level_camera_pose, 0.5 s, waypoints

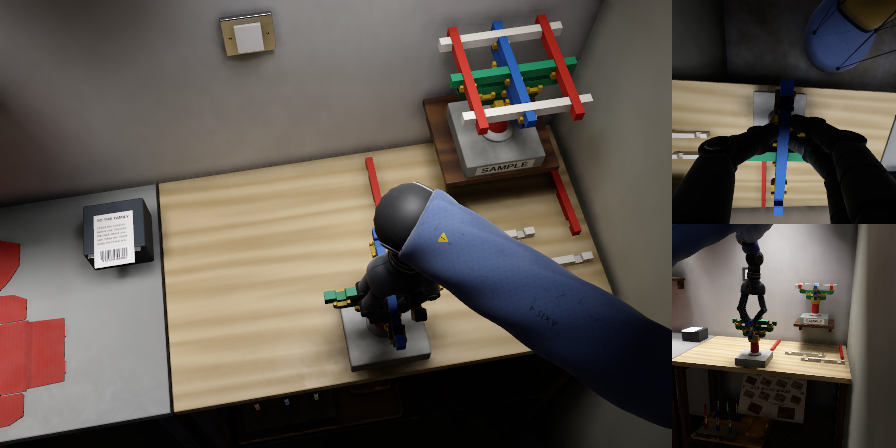R 79 1123 445, -6 100 -1, -98 -6 -16, 10, tips 0 -17 177, 15 15 178, -15 15 178. Base. Camera 1343, -1 88 47, 100 1 0
R520781361494600499402494484010t500500500i500500500m500500500 B500500500

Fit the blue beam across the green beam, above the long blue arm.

R520781361494600499402494484000t500503499i500497499m500497499
